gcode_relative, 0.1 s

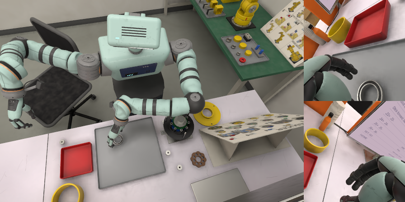R 379 -462 242, 1 0 -100, 90 -44 0, 19, tips 13 24 104, 20 55 105, 5 56 105. L 448 -175 46, 0 0 -100, -75 66 0, 67, tips 13 1 105, 20 -79 105, 6 -79 106. Base. Camera 732 -68 832, -49 12 -86, 23 97 1

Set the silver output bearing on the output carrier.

T1 G91 G1 X0.0 Y0.0 Z0.0 A0.0 B0.0 C0.0 S19.2
T2 G91 G1 X0.1 Y0.5 Z-8.2 A-0.1 B-0.2 C0.0 S67.6
